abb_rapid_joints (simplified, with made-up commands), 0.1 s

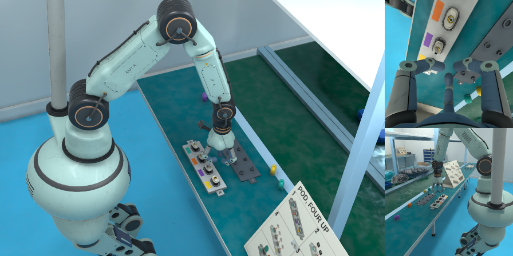R joints 14 32 122 6 19 -18, 374 -103 67, 0 0 -100, 100 -4 0, 19, tips 0 -17 132, 15 9 133, -15 8 133. Torso joints 274. Base. Camera -189 -1161 1348, 29 67 -69, 92 -39 1
MoveAbsJ [14.3,32.0,121.8,6.0,18.9,-17.8], v10, fine, tool0;
g_MoveTo 18.5;
Set_thumb [0.0,-17.4,132.2];
Set_index [14.9,8.6,132.9];
Set_middle [-15.0,8.4,132.6];
Set_torso [274.4];
Set_base [0.0,0.0,0.0];

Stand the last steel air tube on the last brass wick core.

MoveAbsJ [14.7,35.8,111.9,4.7,24.9,-16.9], v400, fine, tool0;
g_MoveTo 18.2;
Set_index [15.0,8.7,132.8];
Set_middle [-15.2,8.4,132.5];
